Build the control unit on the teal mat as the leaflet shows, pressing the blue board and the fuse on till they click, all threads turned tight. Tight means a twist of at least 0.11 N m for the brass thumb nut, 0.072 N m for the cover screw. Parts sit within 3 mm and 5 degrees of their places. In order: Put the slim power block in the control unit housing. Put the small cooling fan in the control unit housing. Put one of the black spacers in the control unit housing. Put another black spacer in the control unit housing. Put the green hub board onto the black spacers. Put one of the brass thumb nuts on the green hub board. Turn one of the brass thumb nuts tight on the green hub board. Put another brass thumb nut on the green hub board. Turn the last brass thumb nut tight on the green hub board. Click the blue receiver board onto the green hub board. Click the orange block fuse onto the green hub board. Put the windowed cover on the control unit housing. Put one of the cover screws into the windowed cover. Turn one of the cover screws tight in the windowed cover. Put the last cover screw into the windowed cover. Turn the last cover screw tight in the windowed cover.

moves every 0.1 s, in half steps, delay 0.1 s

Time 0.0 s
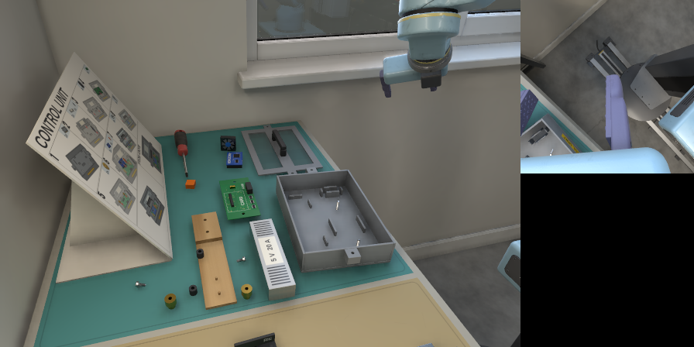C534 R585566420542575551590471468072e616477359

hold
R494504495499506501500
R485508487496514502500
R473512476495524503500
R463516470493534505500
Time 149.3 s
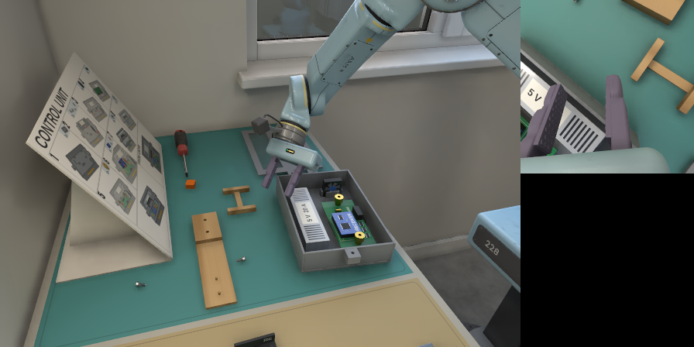C534 R502607394457570443420500560040e566511388

R419504549492554509497
R421504547494554510500
R423504547494552510500
R425504548496552510500
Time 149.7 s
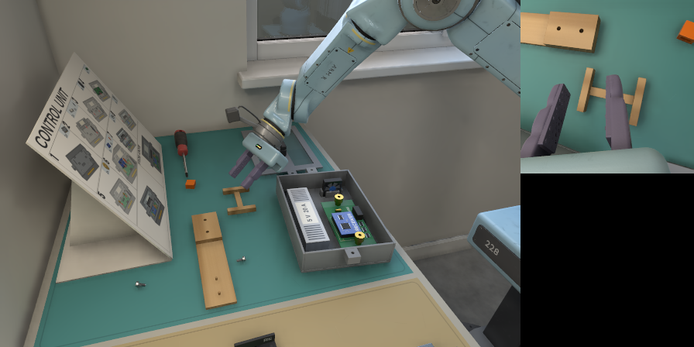C534 R486607403436564458445500584037e562517387

R425504548498552511496
R428504548498550511500
R430506545498548511500
R443514537499542510500
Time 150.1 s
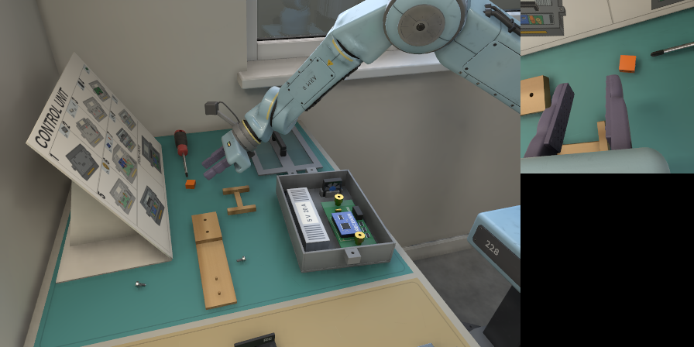C534 R470608414420558483479500598033e556523384

R458526529502532507500
R476538518502520504500
R491542508
R499528501
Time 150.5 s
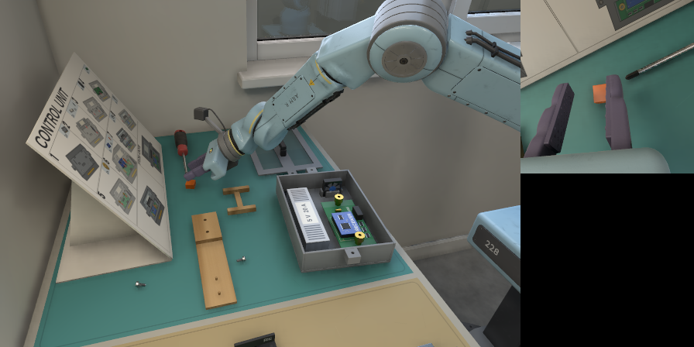C534 R460613420415553503503500600033e551533380

hold
hold
hold
R501512499500502500500
R504522498
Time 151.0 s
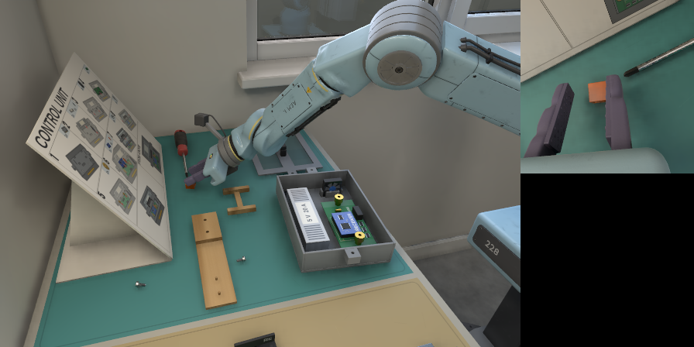C534 R460616421415553504504500600033e550535380

R503524497
R500516497
R500510497
hold
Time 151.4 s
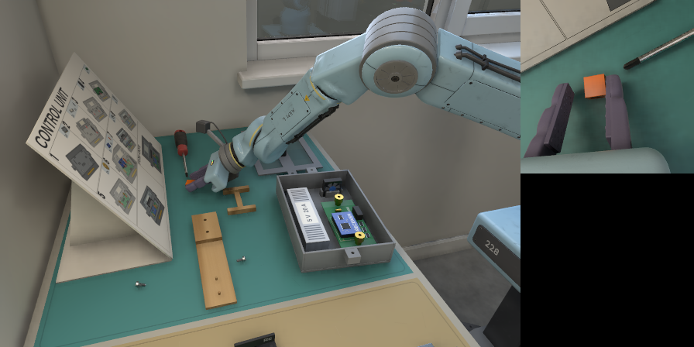C534 R461620420415553504505500600033e549538379

hold
R500500500500502500467
hold
hold
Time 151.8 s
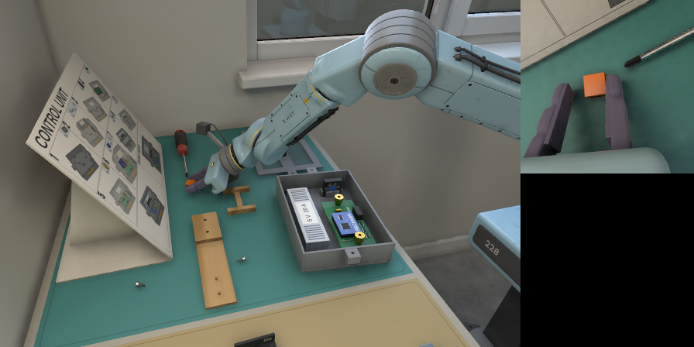C534 R461621420415553504505500600033e549539379

hold
hold
hold
hold
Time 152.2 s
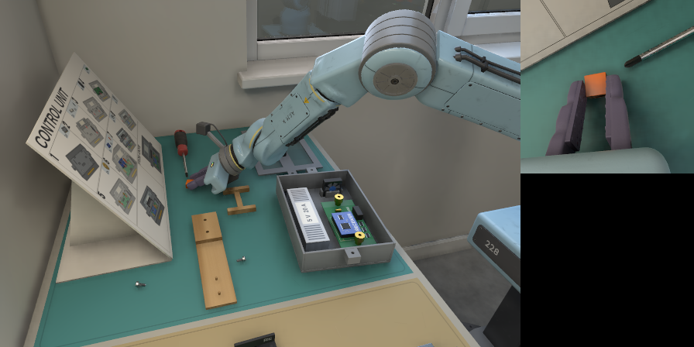C534 R461621420415553505506500600019e549539378

hold
R501474499500496500500
R502452494500492500500
R509448484500480500500
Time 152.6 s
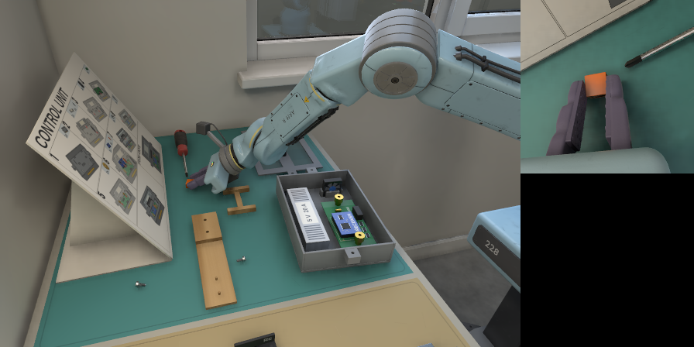C534 R461621420415553505505500600019e549537379

R514464472500466500500
R519478466500456500500
R522486460499448499500
R524496457499446499500e506504535
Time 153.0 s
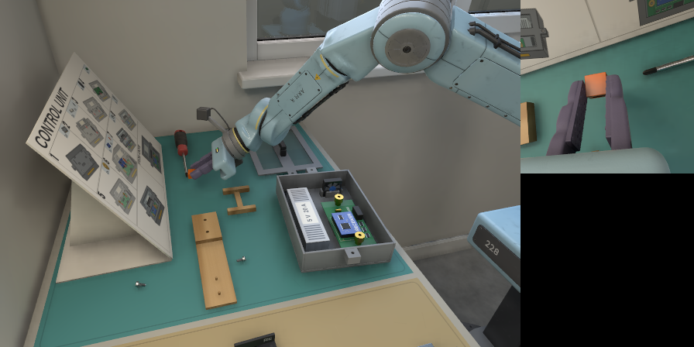C534 R464611415416553486483499598019e553530384

R526498459499446501500e502512531
R526500459499446501500
R527500460500446500500
R529502459500444500500
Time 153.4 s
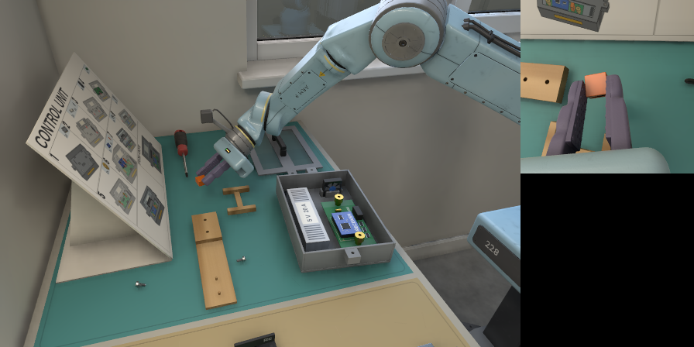C534 R469610406428553454446499584019e554531391

R527500460499446499500
R530500463499446499500
R532502461500444500500
R530500463499446501500
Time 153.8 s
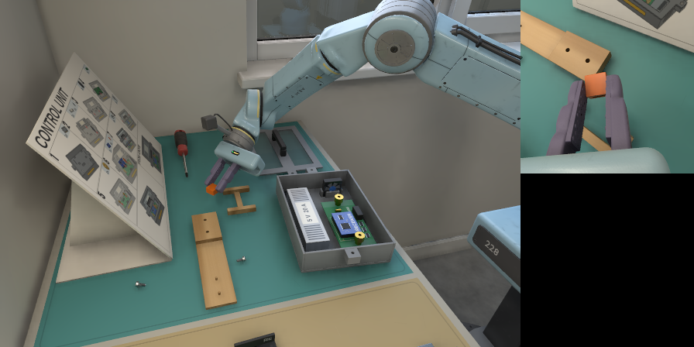C534 R475610397452553430417500556019e554535396

R529500464499446501500
R531500466500446500500
R531502466500448500500
R531504466499448499500
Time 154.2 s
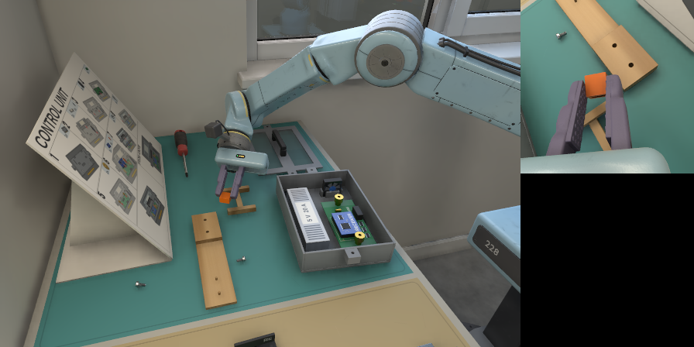C534 R481610390479553418403499524019e552543399

R531508468499448499500
R527518473500454500500
R521528479500464500500
R513538485500478500500
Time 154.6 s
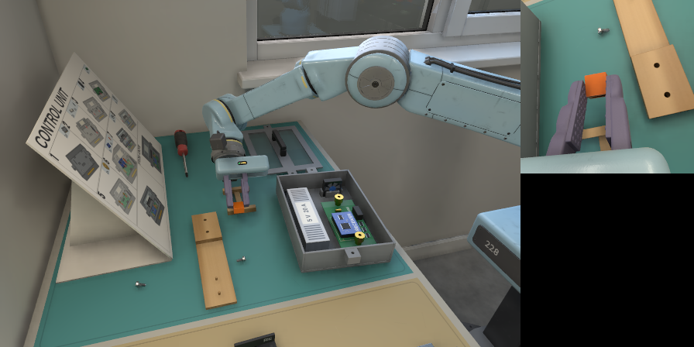C534 R487611383512553416401500485019e549552398

R505542494500490500500
R501526499
R500510500
hold
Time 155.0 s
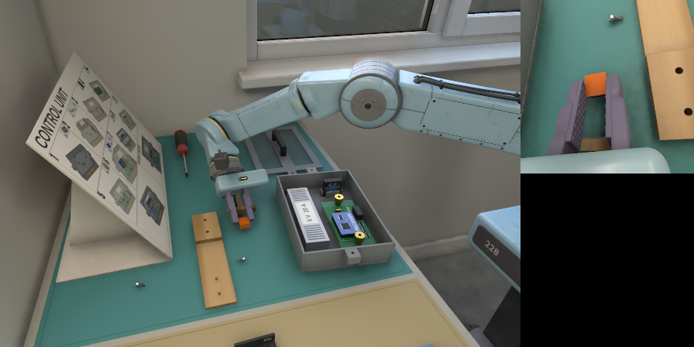C534 R490619381524553419404500471019e548560397

R500500500
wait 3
R500502500
R500504500
R500506500
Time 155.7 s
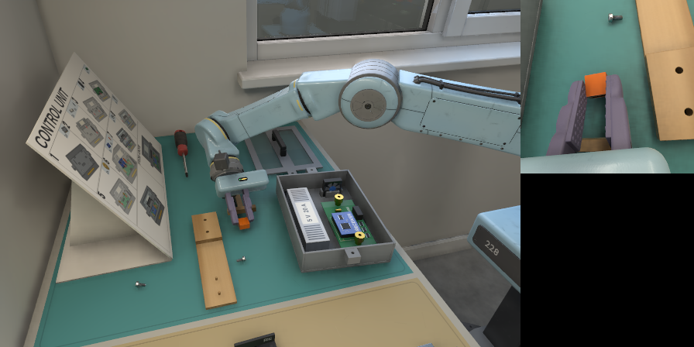C534 R490620381524553419404500471019e548560397

R500506500
R500508500
R500508500
R500508500
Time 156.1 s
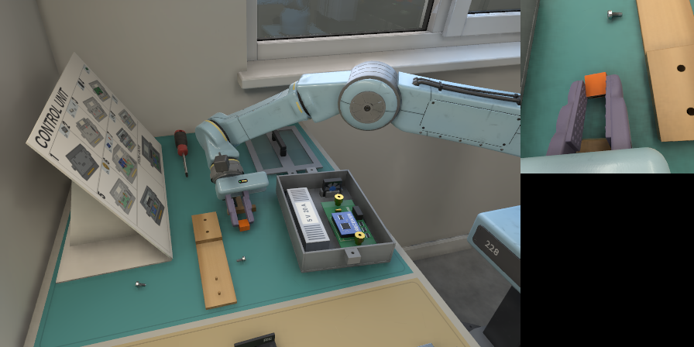C534 R490621381524553419404500471019e547561397

R500508500
hold
R500500500
hold
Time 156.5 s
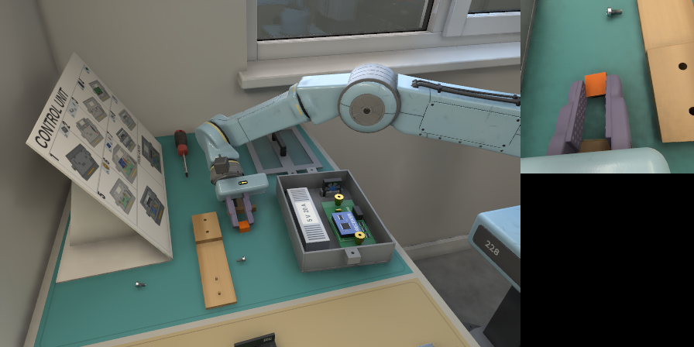C534 R490622381524553419404500471019e547562397

hold
hold
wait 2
R500500500500500500510
R500500500500500500508
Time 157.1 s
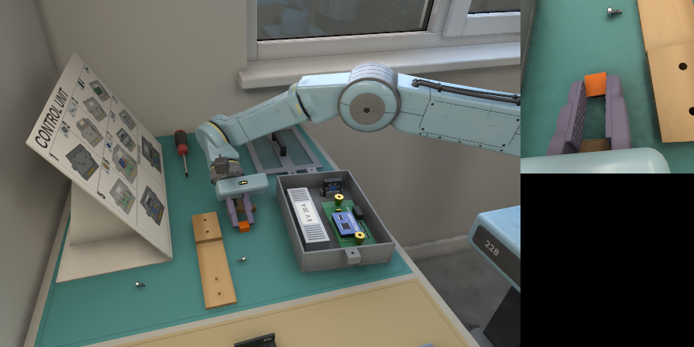C534 R490622381524553419404500471019e547562397

hold
hold
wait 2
R497500500
R496496499
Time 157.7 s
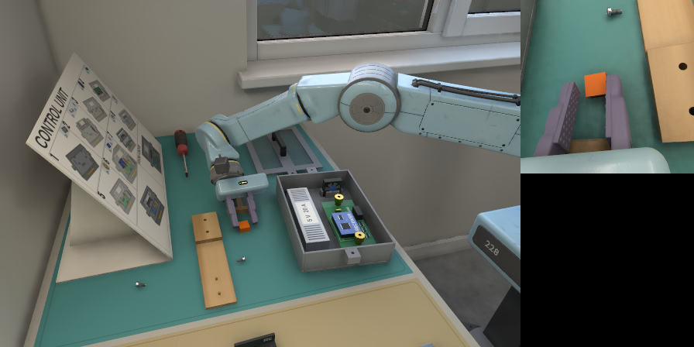C534 R490622381524553419404500471027e547562397

R496480502500506500500
R496464507500514500500
R494464516500526500500
R490474520500538500500
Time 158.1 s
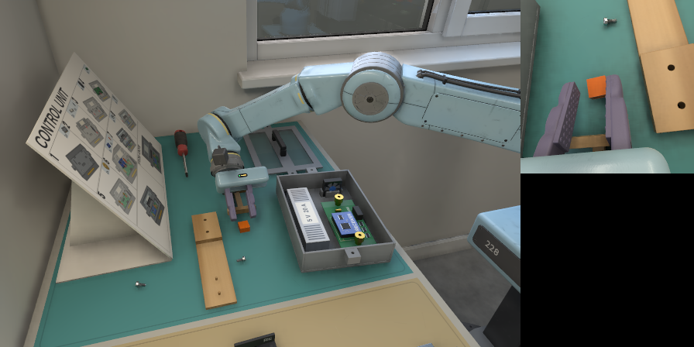C534 R489617382518553417402500479027e548557398

R489480525499548499500
R488484529499552499500
R488486532500554500500
R488484535500556500500
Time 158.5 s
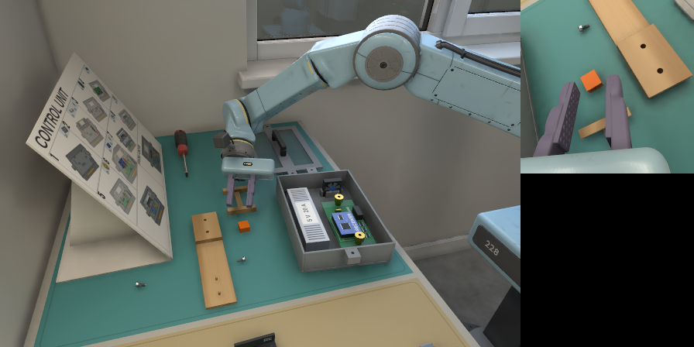C534 R487613386492552415400500509027e552543399

R488484535500556500500
R486484533500554500500
R488484535500554500500
R489484536500556500500
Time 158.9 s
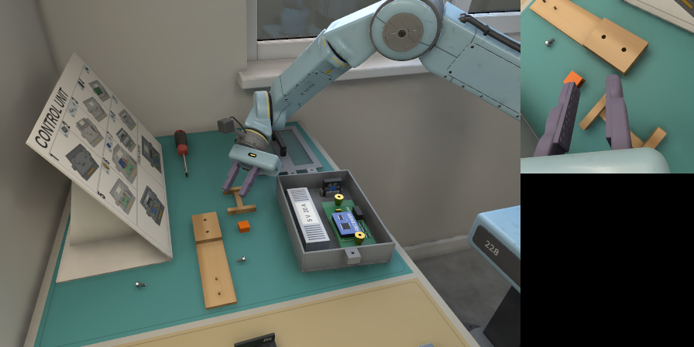C534 R484610394458552426413500549027e557530398

R489486536500556500500e514458469
R489484536501554501500e509464465
R490484539501556501500
R491484540500556500500
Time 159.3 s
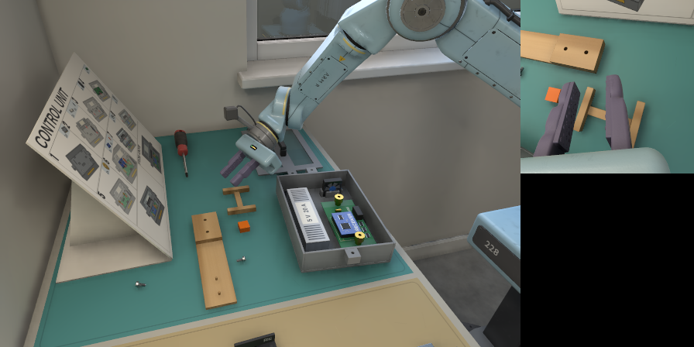C534 R481606403429552453445500583027e560521392

R492486539499554501500
R494486537499554501500
R495486533500548500500
R495490527500540500500
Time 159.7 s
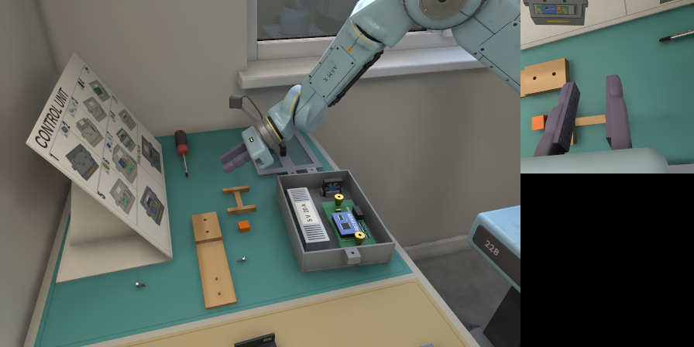C534 R480603411416551481478500598027e562515384

R496500520501530501500
R498508514501520501500
R499510507
hold
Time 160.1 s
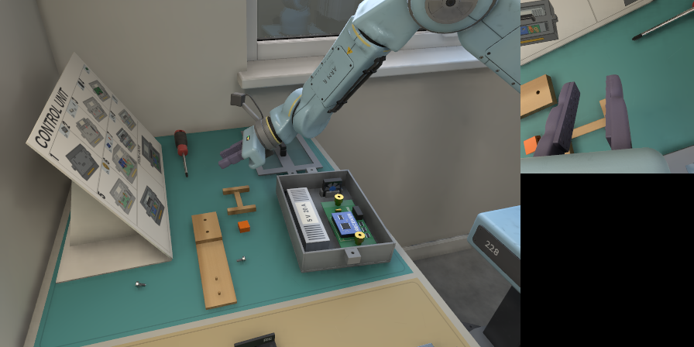C534 R480603415414551501501500600027e561515378

hold
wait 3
B500507500
B500518500
R501498496 B500531500
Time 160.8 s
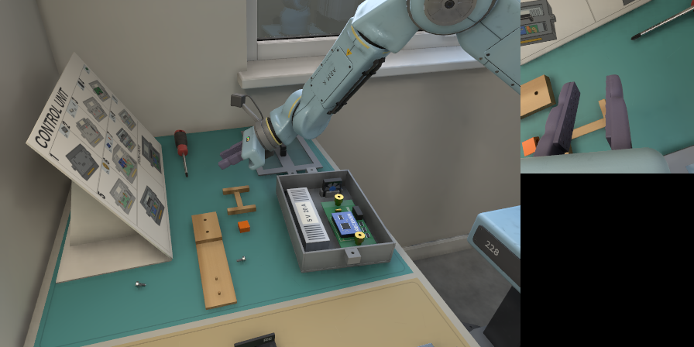C534 R480603415414551501502500600027e561515377

B500543500
B500552501
B500558501
B500561500
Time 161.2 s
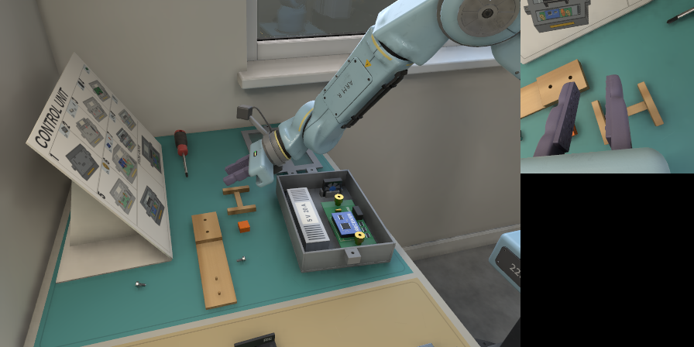C534 R484603398414551501501500600027e565515360

B500560500
B500557500
B501552501
B501544501
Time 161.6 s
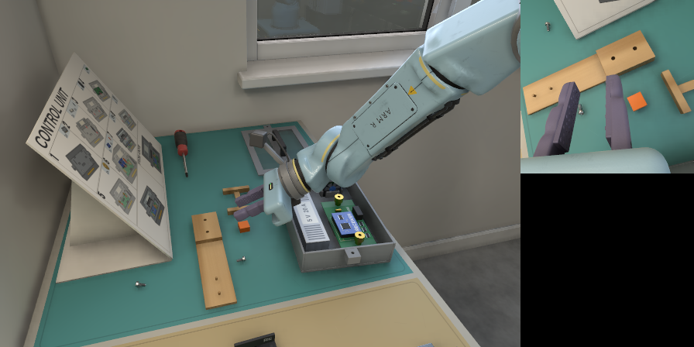C534 R490603375414551501501500600027e572515334

B500533500
B500520500
B500508500
hold
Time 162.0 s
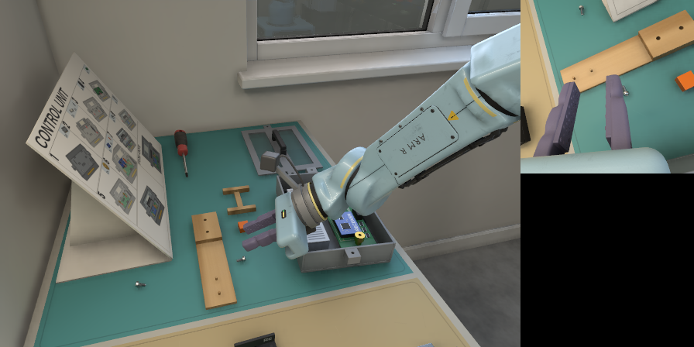C534 R495603357414551501501500600027e575515319

hold
R500492503500506500500 B500501500
R499486507500512500500
R499492516500522500500
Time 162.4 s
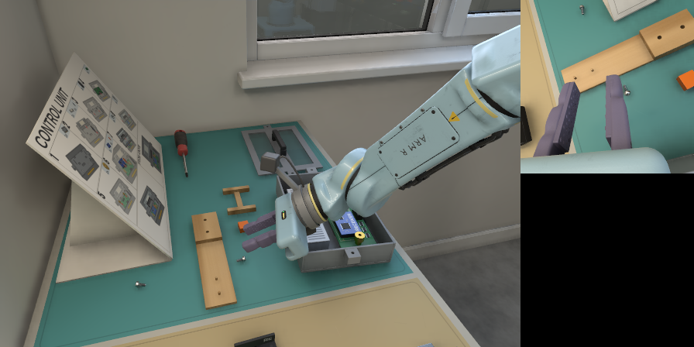C534 R494603358414551503503500600027e576515319

R499506526500532500500
R499514528500540500500
R499514531500546500500
R499518537501550499500e473544428
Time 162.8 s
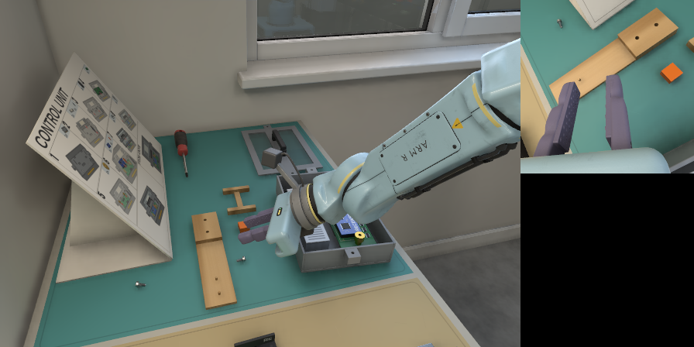C534 R494603362416551521525500597027e574516311

R502520537501548499500e468564410
R503518532501546501500e467584396
R502514531501544501503e472592403
R500512530503546500500e477592423
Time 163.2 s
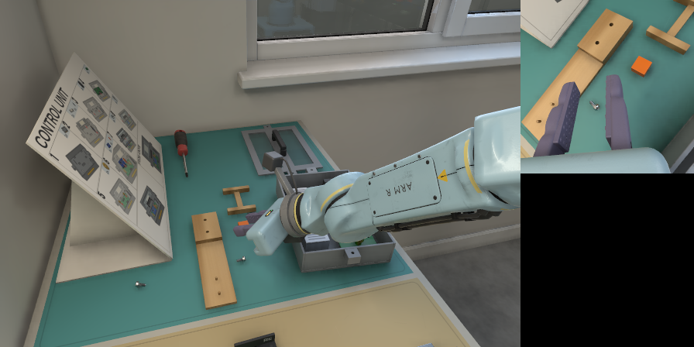C534 R495607370429551549557500582027e568529294

R500514533503548500500e483580450
R503514532501550501500
R505514534501550501500
R506516529503544500500
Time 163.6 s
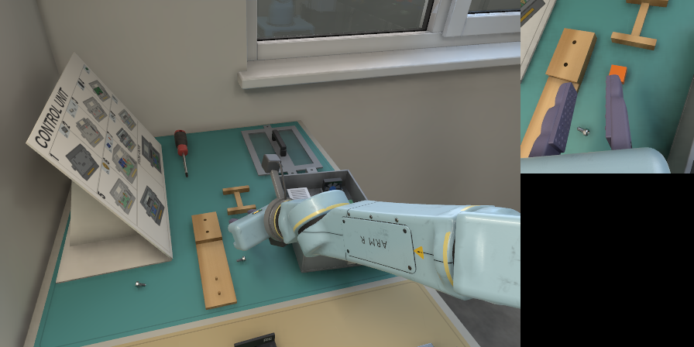C534 R495609377450551570582500557030e564545283

R504520525501538499500
R504524517500526500500
R502526510500516500500e491516522
R502522504500508500500e495510514
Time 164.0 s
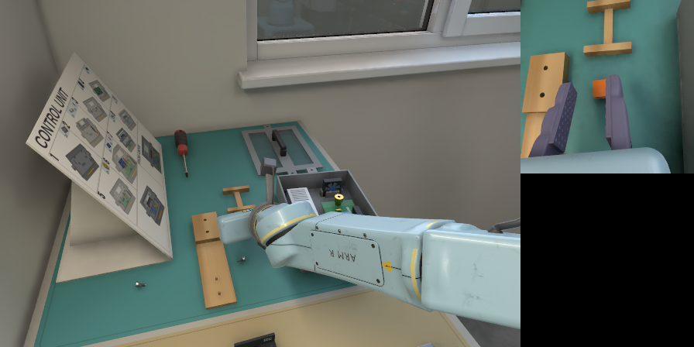C534 R496613382472550582595500533030e561551288

R500510503
hold
hold
R499502499
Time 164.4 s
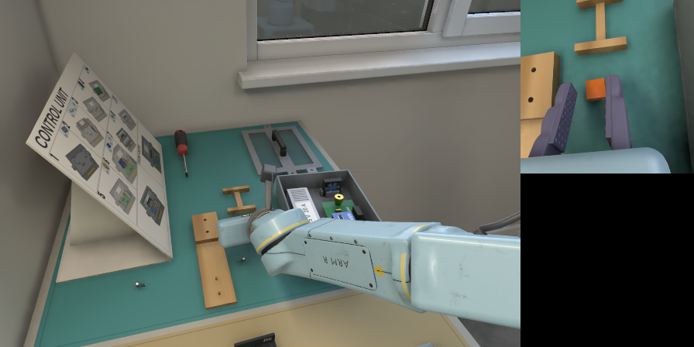C534 R496616383475550583596500529030e561553290

R497510497
R497520497500502500500
R496522499e496514507
R496518499e496508510
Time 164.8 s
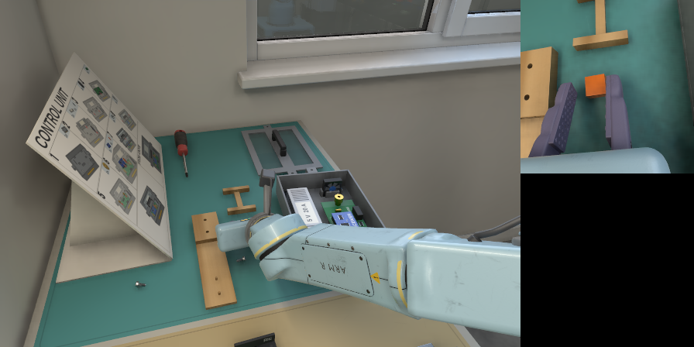C534 R496619382475550583596500528030e560555290

hold
hold
hold
R500500500500500500470
hold
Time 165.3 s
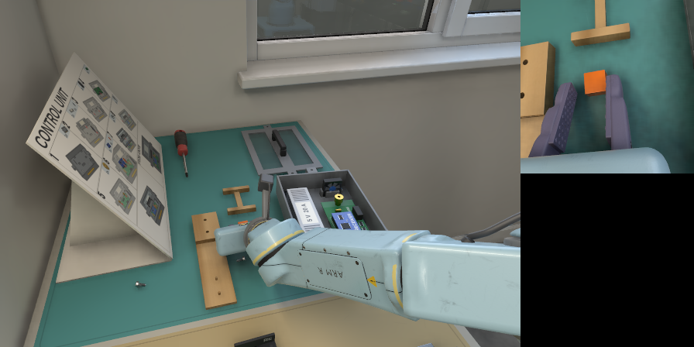C534 R495621382475550583596500528030e560556291

hold
hold
hold
hold
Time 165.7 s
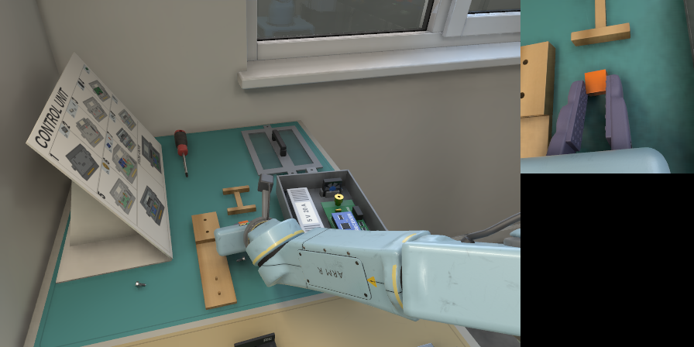C534 R495621382475550583596500528019e560556291

hold
hold
R501474501500498500500e505470507
R501450501499494499500e511438515
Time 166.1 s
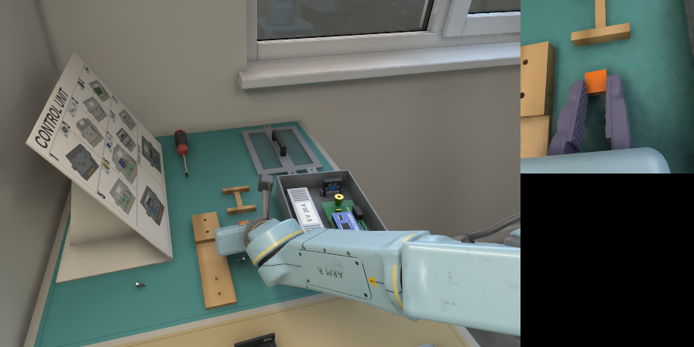C534 R495621382475550583596500528018e560556291

R506444500490482496500e518412524
R508454500484468494500e526402531
R514466499481460491500
R518478498478456489500
